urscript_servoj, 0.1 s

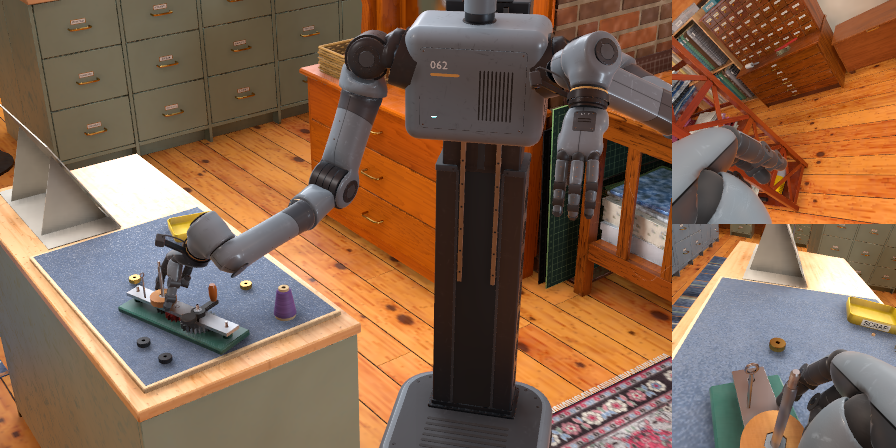R joints 10 12 22 78 -31 -95 136, 436 -591 67, 27 -32 -91, -86 -51 -7, 46, tips 17 4 123, 27 89 125, 6 44 75, -13 40 66. L joints 44 64 -19 128 59 -98 53, 564 218 442, 0 1 -100, -100 1 0, 96, tips 17 13 122, 29 -106 123, 6 -107 125, -18 -107 121. Torso joints 719. Base. Camera 1977 253 1094, -85 -26 -45, -27 96 -3
servoj([0.1744, 0.2173, 0.3780, 1.3539, -0.5443, -1.6598, 2.3699]) # right
rq_move(132) # right
set_thumb([0.017, 0.004, 0.123]) # right
set_index([0.027, 0.089, 0.125]) # right
set_middle([0.006, 0.044, 0.075]) # right
set_ring([-0.013, 0.040, 0.066]) # right
servoj([0.7670, 1.1251, -0.3244, 2.2311, 1.0347, -1.7149, 0.9233]) # left
rq_move(0) # left
set_thumb([0.017, 0.013, 0.122]) # left
set_index([0.029, -0.106, 0.123]) # left
set_middle([0.006, -0.107, 0.125]) # left
set_ring([-0.018, -0.107, 0.121]) # left
set_torso([0.719])
set_base([0.000, 0.000, 0.0000])

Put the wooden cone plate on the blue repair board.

servoj([0.1753, 0.2179, 0.3782, 1.3515, -0.5437, -1.6579, 2.3707]) # right
rq_move(144) # right
set_thumb([0.017, 0.009, 0.123]) # right
set_index([0.026, 0.083, 0.125]) # right
set_base([0.000, 0.000, 0.0003])
